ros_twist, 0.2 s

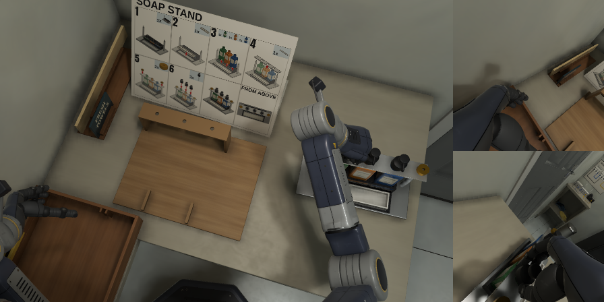R 549 -322 151, 0 0 -100, 17 -99 0, 26, tips 11 26 124, 25 67 125, 5 67 125, -10 43 56, -22 42 51. L 340 303 197, 36 -56 -75, -44 -81 39, 96, tips 15 12 123, 21 -106 124, 4 -106 125, -13 -107 122, -28 -104 102. Base. Camera 173 -94 1072, 35 5 -94, 11 -99 -1

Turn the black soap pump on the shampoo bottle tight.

right_twist: {linear: {x: 0.000, y: 0.000, z: 0.018}, angular: {x: 0.00, y: 0.00, z: 0.00}}
right_gripper: {position: 0.029}
right_thumb: {thumb_x: -0.010, thumb_y: -0.026, thumb_z: 0.004}
right_index: {index_x: 0.003, index_y: 0.020, index_z: 0.003}
right_middle: {middle_x: 0.000, middle_y: 0.019, middle_z: 0.004}
right_ring: {ring_x: 0.000, ring_y: 0.000, ring_z: 0.000}
right_little: {little_x: 0.000, little_y: 0.000, little_z: 0.000}
left_twist: {linear: {x: 0.000, y: 0.000, z: 0.000}, angular: {x: 0.00, y: 0.00, z: 0.00}}
left_gripper: {position: 0.096}
left_thumb: {thumb_x: 0.000, thumb_y: 0.000, thumb_z: 0.000}
left_index: {index_x: 0.000, index_y: 0.000, index_z: 0.000}
left_middle: {middle_x: 0.000, middle_y: 0.000, middle_z: 0.000}
left_ring: {ring_x: 0.000, ring_y: 0.000, ring_z: 0.000}
left_little: {little_x: 0.000, little_y: 0.000, little_z: 0.000}
cmd_vel: {linear: {x: 0.000, y: 0.000}, angular: {z: 0.00}}
